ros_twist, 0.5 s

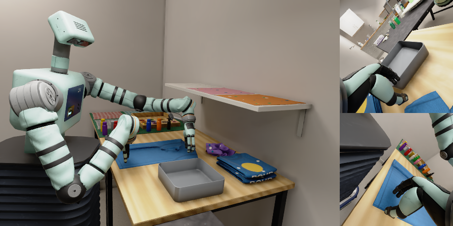R 328 -14 826, 0 0 -100, -10 99 0, 35, tips 12 16 105, 18 63 106, 3 63 105. L 605 0 871, 0 0 -100, -17 99 0, 34, tips 12 -16 105, 18 -63 106, 4 -63 105. Base. Camera 454 -950 1242, 6 97 -22, 100 -6 4

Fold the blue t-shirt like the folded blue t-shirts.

right_twist: {linear: {x: 0.000, y: 0.000, z: 0.000}, angular: {x: 0.00, y: 0.00, z: 0.00}}
right_gripper: {position: 0.035}
right_thumb: {thumb_x: 0.000, thumb_y: 0.000, thumb_z: 0.000}
right_index: {index_x: 0.000, index_y: 0.000, index_z: 0.000}
right_middle: {middle_x: 0.000, middle_y: 0.000, middle_z: 0.000}
left_twist: {linear: {x: 0.010, y: 0.046, z: -0.043}, angular: {x: -0.01, y: 0.00, z: -0.11}}
left_gripper: {position: 0.034}
left_thumb: {thumb_x: 0.000, thumb_y: 0.000, thumb_z: 0.000}
left_index: {index_x: 0.000, index_y: 0.000, index_z: 0.000}
left_middle: {middle_x: 0.000, middle_y: 0.000, middle_z: 0.000}
cmd_vel: {linear: {x: 0.000, y: 0.000}, angular: {z: 0.000}}
